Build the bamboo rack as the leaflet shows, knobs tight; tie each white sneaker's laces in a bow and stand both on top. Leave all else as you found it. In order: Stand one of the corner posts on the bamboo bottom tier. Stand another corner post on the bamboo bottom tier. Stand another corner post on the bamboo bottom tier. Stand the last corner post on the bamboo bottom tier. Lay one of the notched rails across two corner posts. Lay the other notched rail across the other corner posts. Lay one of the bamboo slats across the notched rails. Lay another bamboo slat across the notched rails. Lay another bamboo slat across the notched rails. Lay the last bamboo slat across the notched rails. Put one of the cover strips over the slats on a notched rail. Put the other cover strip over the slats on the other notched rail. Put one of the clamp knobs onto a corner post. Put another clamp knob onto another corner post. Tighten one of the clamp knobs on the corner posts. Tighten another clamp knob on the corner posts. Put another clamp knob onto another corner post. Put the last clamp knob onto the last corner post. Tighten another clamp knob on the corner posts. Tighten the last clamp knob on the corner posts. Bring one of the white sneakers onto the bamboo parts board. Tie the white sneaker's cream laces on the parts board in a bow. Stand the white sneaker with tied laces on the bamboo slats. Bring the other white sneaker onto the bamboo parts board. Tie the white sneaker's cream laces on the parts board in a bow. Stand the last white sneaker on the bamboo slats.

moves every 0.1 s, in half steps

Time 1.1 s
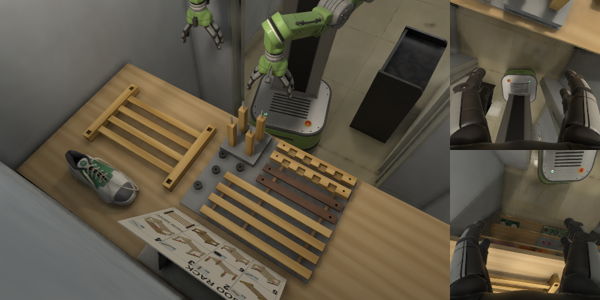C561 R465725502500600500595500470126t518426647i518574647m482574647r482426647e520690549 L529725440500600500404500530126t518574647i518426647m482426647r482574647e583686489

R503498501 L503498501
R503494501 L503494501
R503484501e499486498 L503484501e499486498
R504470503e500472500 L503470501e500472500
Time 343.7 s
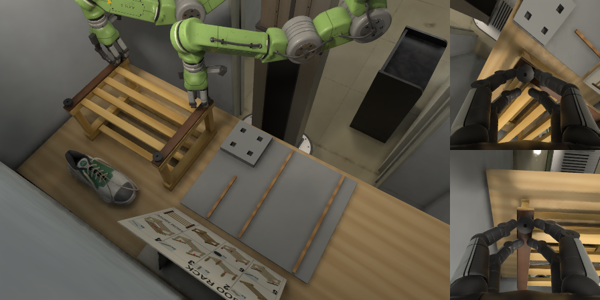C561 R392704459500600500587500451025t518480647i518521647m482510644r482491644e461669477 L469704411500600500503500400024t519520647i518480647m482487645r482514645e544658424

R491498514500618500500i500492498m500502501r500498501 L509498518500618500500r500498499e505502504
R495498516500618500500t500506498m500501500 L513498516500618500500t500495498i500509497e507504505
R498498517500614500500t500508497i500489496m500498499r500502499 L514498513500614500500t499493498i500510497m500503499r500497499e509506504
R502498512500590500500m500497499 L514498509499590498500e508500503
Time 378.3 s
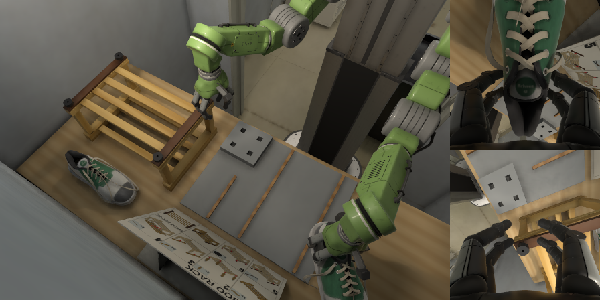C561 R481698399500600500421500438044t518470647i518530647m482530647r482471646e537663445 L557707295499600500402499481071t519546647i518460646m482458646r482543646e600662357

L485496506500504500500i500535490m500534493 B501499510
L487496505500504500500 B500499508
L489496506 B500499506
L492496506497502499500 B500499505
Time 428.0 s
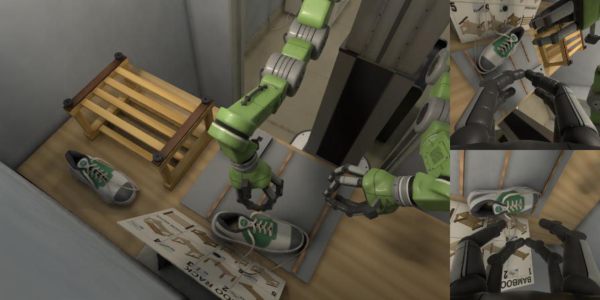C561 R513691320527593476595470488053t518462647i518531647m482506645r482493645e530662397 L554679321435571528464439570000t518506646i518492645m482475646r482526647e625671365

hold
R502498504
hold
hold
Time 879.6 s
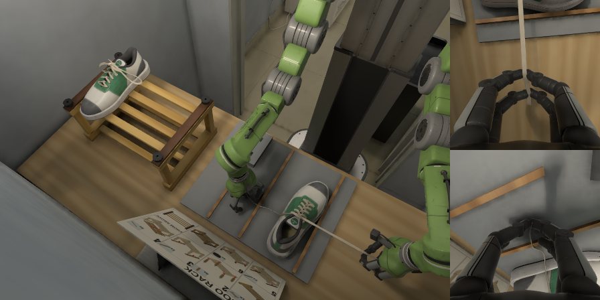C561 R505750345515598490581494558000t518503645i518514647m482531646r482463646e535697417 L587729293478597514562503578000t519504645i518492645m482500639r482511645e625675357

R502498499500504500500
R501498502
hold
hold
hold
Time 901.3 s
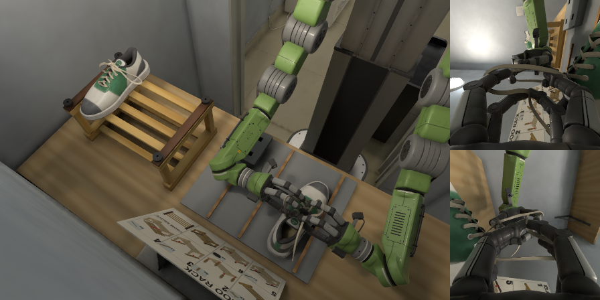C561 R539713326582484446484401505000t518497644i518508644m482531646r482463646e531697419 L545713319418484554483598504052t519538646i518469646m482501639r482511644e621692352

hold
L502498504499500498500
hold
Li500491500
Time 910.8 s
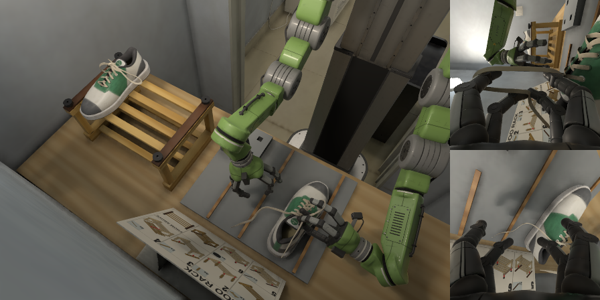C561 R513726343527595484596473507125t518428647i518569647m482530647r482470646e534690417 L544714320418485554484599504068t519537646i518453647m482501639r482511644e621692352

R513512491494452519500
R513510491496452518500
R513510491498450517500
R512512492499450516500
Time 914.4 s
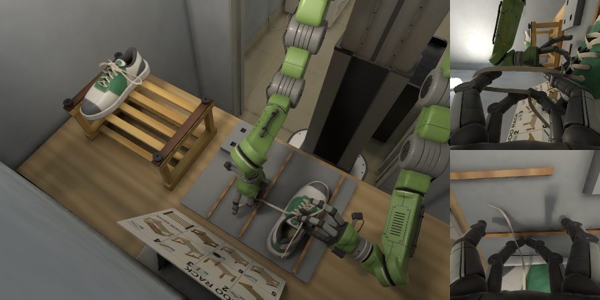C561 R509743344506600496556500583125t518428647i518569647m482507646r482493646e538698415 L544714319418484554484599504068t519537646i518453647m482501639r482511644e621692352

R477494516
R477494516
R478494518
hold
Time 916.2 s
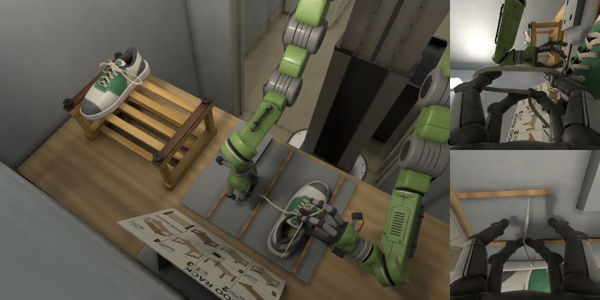C561 R503742348506600496555500583060t518468650i518544651m482507646r482493646e536698416 L544714319418485554484599504068t519537646i518453647m482501639r482511644e621692352

Rt500510496i500484499
Ri500488499
Ri500493498
Ri500494498
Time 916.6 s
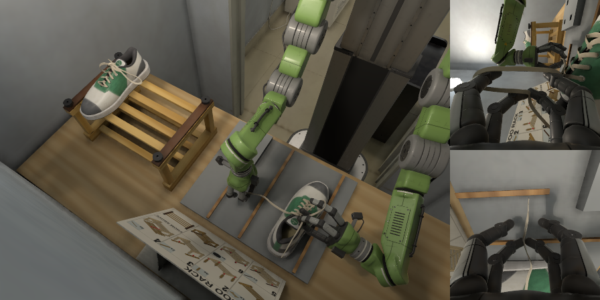C561 R503742348506600496555500583038t518475647i518529649m482507646r482493646e536698416 L544714319418485554484599504068t519537646i518453647m482501639r482511644e621692352

Ri500495498
Ri500496498
R499498503499500498500
R494500505491500487500
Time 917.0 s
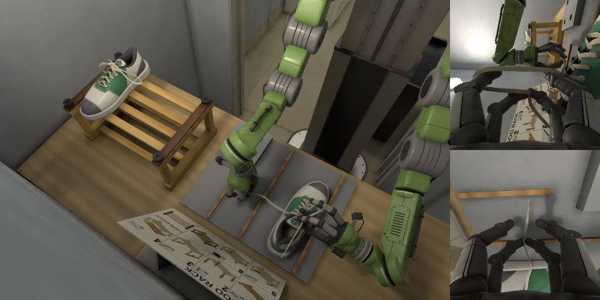C561 R503742348507600495555500583033t518475647i518525647m482507646r482493646e536698416 L544714319418484554484599504068t519537646i518453647m482501639r482511644e621692352

R488504511483500475500
R485506515480500470500
R484504513480500470500
R491502509487500480500
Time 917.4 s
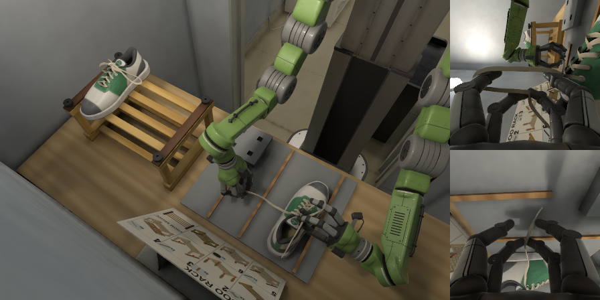C561 R501743350527594482555500583033t518475647i518525647m482507646r482493646e531699421 L544714319418485554484599504068t519537646i518453647m482501639r482511644e621692352

hold
hold
hold
R501498502
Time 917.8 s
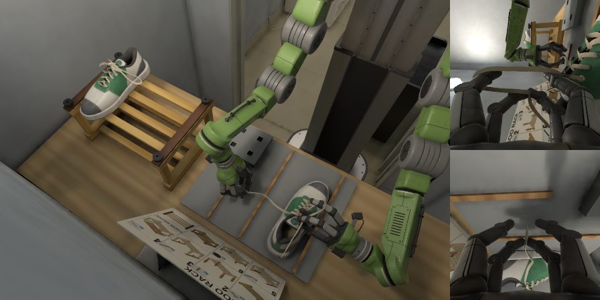C561 R501743350529594481555500583033t518475647i518525647m482507646r482493646e530699421 L544714319418485554484599504068t519537646i518453647m482501639r482511644e621692352

hold
hold
hold
hold
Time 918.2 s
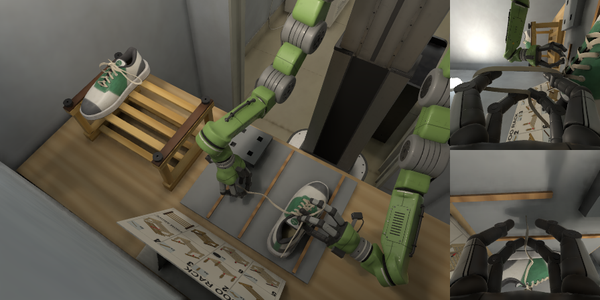C561 R501743350529594481555500583033t518475647i518525647m482507646r482493646e530699421 L544714319418485554484599504068t519537646i518453647m482501639r482511644e621692352

hold
R503496501504500507500
R501496502509500513500e506506490 Le498496496
R503496501510500515500
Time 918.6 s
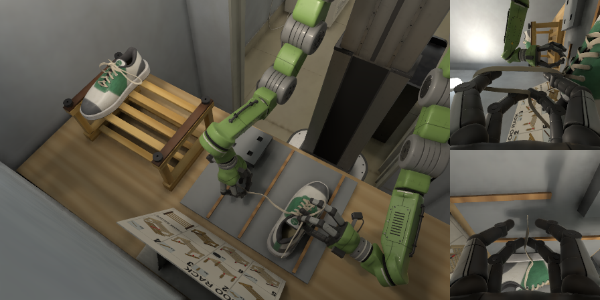C561 R501743350523596485555500583033t518475647i518525647m482507646r482493646e531699420 L544714319418485554484599504068t519537646i518453647m482501639r482511644e621692352

R503496501510500515500
R503494501510500515500
R501494502508500516500
R501496502508500516500
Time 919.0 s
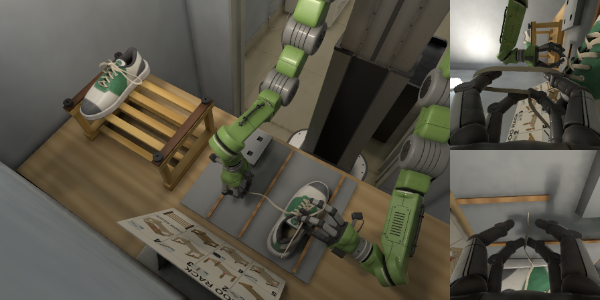C561 R500742350512599491556500583033t518475647i518525647m482507646r482493646e533700419 L544714319418485554484599504068t519537646i518453647m482501639r482511644e621692352

R501496502510500515500
R501496502510500515500
R501496502509500513500
R503496501505500509500
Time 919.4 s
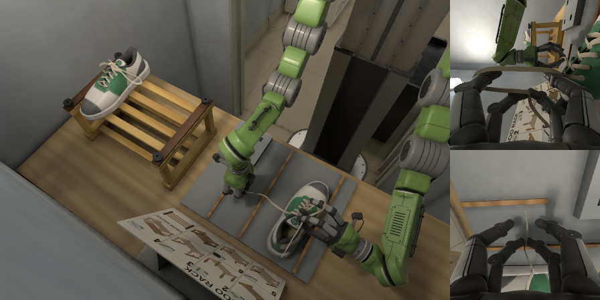C561 R500742350502600498555500583033t518475647i518525647m482507646r482493646e535699417 L544714319418485554484599504068t519537646i518453647m482501639r482511644e621692352

R501498502502500504500
hold
hold
R501498502
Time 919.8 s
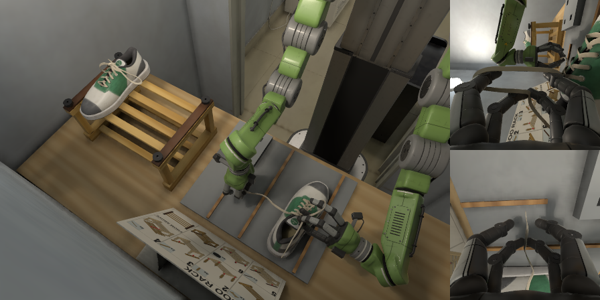C561 R500742350502600499556500583033t518475647i518525647m482507646r482493646e535699416 L544714319418485554484599504068t519537646i518453647m482501639r482511644e621692352

hold
hold
hold
hold
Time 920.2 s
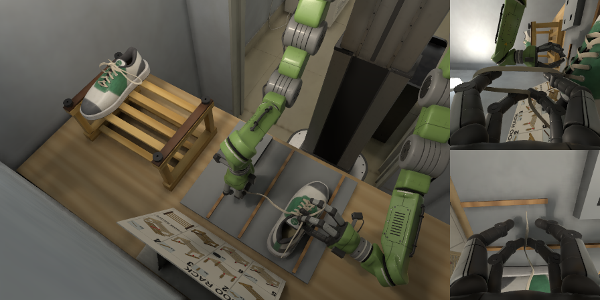C561 R500742350502600499555500583033t518475647i518525647m482507646r482493646e535699416 L544714319418485554484599504068t519537646i518453647m482501639r482511644e621692352

hold
R500496504503500505500
R498496505506500511500
R498496505508500512500
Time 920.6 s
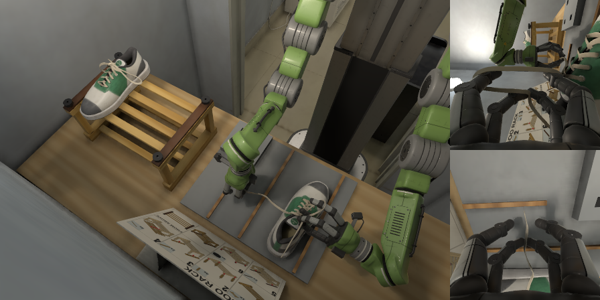C561 R500741351497600502556500583033t518475647i518525647m482507646r482493646e536699416 L544714319418485554484599504068t519537646i518453647m482501639r482511644e621692352

R498496505508500512500
hold
hold
hold
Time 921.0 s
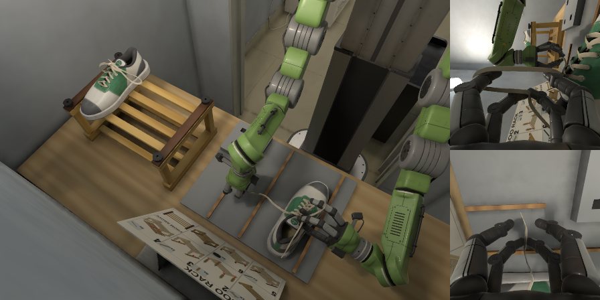C561 R499741351493600505555500583033t518475647i518525647m482507646r482493646e537699415 L544714319418485554484599504068t519537646i518453647m482501639r482511644e621692352

hold
hold
R502500504
hold
hold
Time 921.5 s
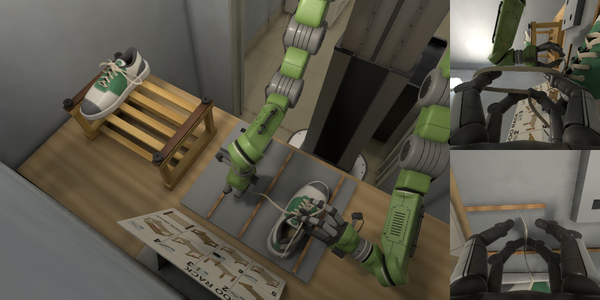C561 R500741351493600505555500583033t518475647i518525647m482507646r482493646e537699415 L544714319418485554484599504068t519537646i518453647m482501639r482511644e621692352

R499498503
hold
hold
Rt500510500i500490500
hold
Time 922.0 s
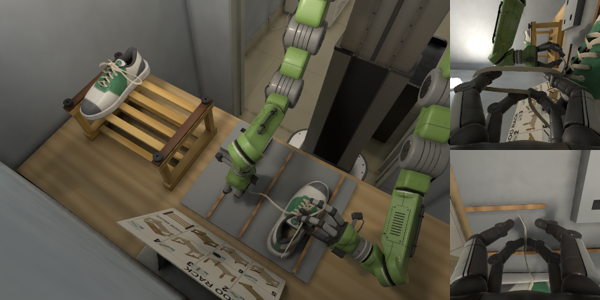C561 R499741352493600505555500583029t518477647i518523647m482507646r482493646e537699415 L544714319418485554484599504068t519537646i518453647m482501639r482511644e621692352

hold
hold
hold
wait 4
Rt500519493i500483493
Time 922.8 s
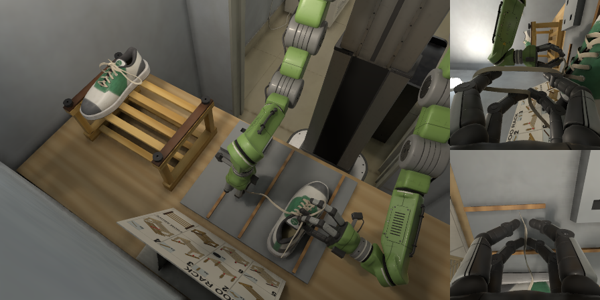C561 R499741352493600505555500583013t518485647i518515647m482507646r482493646e537699415 L544714319418485554484599504068t519537646i518453647m482501639r482511644e621692352

hold
Ri500486493
Ri500488493
Ri500487493
hold
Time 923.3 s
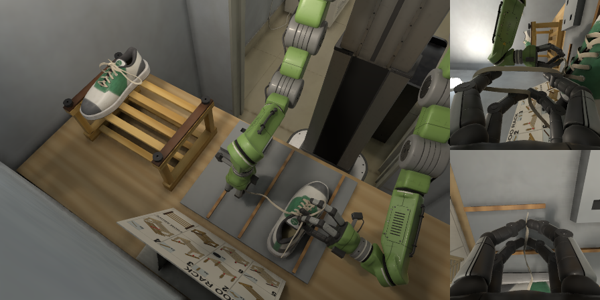C561 R499741352493600505555500583000t519495644i518510645m482507646r482493646e537699415 L544714319418485554484599504068t519537646i518453647m482501639r482511644e621692352

Ri500486493
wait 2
Rm500509500r500491500
Rr500490500
Rm500510500r500490501
Rm500511501r500488501
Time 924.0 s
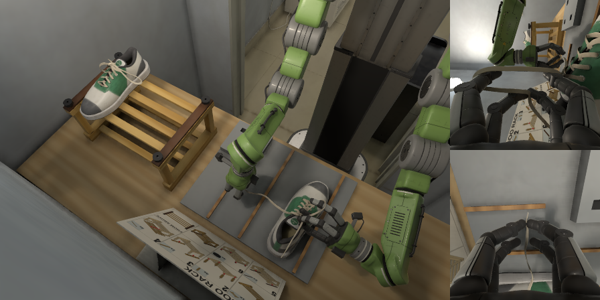C561 R499741352493600505555500583000t519495644i518510645m482517646r482483646e537699415 L544714319418485554484599504068t519537646i518453647m482501639r482511644e621692352

Rm500512501r500487501
Rm500512501r500488501
Rm500509500r500487500
Rr500489500
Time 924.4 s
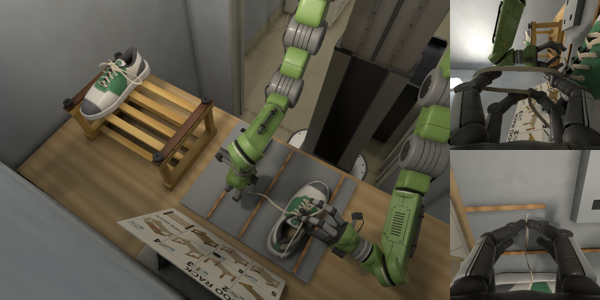C561 R499741352493600505555500583000t519495644i518510645m482529647r482468647e537699415 L544714319418485554484599504068t519537646i518453647m482501639r482511644e621692352

hold
hold
R497478504489504483500
R493458504480510465500
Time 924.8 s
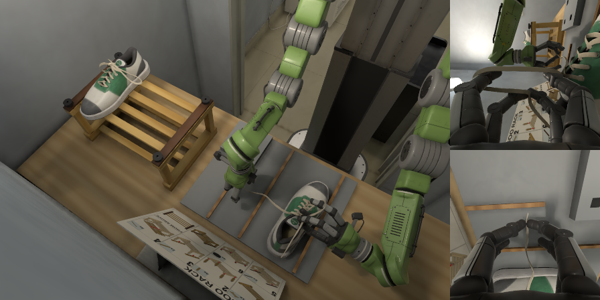C561 R499738351501600499557500582000t519495644i518510645m482531646r482463647e536699416 L544714319418484554484599504068t519537646i518453647m482501639r482511644e621692352

R491446505476516458500
R492446506477522456500
R494446510484528456500e465458516 Le498500496
R497448511490534458500
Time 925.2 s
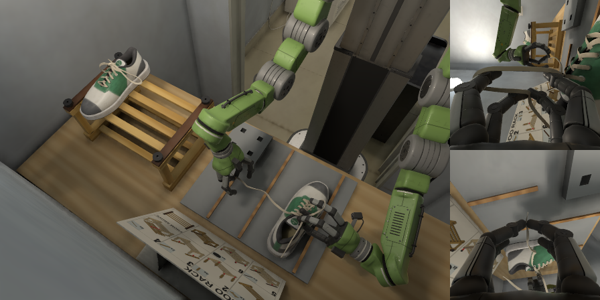C561 R498729352526595484568494573000t519495644i518510645m482531646r482463647e529692419 L544714319418485554484599504068t519537646i518453647m482501639r482511644e621692352

R498450510494538458500
R498456510497540459500
R498458510503540462500
R500464509507540465500e489460513 Le498500496
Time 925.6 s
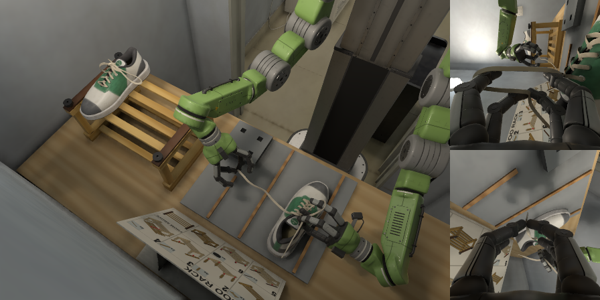C561 R499719353546584471581474552000t518495644i518510645m482531646r482463647e524685423 L544714319418485554484599504068t519537646i518453647m482501639r482511644e621692352

R504470507512540467500
R505476506517540468500
R505480506523540470500
R505480506524540472500
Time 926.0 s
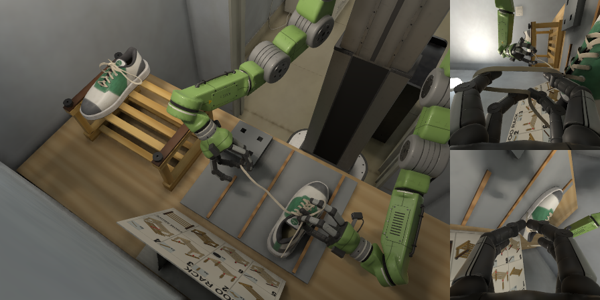C561 R500713354556575465583447518000t518495644i518510645m482531646r482463647e523679425 L544714319418485554484599504068t519537646i518453647m482501639r482511644e621692352

R504480507524540472500
R505480506524540472500
R507480505526540471500
R508478503526540471500
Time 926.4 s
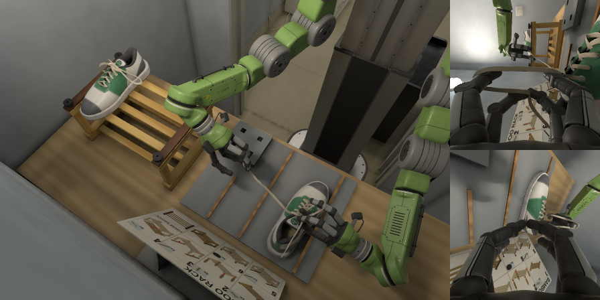C561 R501709355560570461570431483000t518495644i518510645m482531646r482463647e524674427 L544714319418485554484599504068t519537646i518453647m482501639r482511644e621692352

R512478501526538473500
R514478502528536472500
R514476502531536473500 L498498496
R516476501531536473500e503488501 L495498491
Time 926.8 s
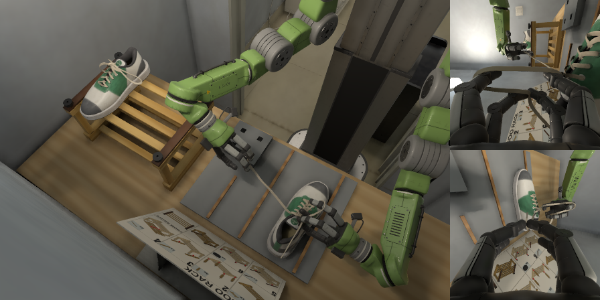C561 R503704355562566458546426451000t518495644i518510645m482531646r482463647e525670428 L544714319418484554484599504068t519537646i518453647m482501639r482511644e620692351

R515476499531534473500 L494498488e489484474
R515476499532534470500e503492501 L494500489
R515476499533534472500e503494501 L494496488500500500500
R518478500533534472500e505502502 L494498489e488480472
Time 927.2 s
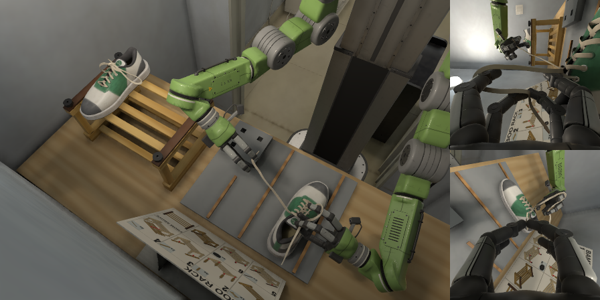C561 R506699354565563457515434427000t518495644i518510645m482531646r482463647e526668429 L542714316418484555484599504068t519537646i518453647m482501639r482511644e619690347

R519474497534534474500e504500500 L494496488
R521478496534534474500e506506499 L494498489e487470466
R524480494535534473500e505508497 L494500489e486468464
R523476493535534473500e507504496 L494496488e486464464
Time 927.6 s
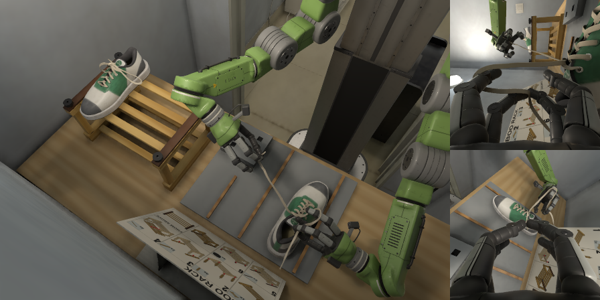C561 R511695352566560456483454413000t518495644i518510645m482531646r482463647e528669429 L541714313418484555484599504069t519537646i518453647m482501639r482511644e616684341

R522478491536532474500 L494500488
R522478491536532474500 L494496489e485464463
R524478490536532474500e503514494 Le491474478
R524478490535532475500
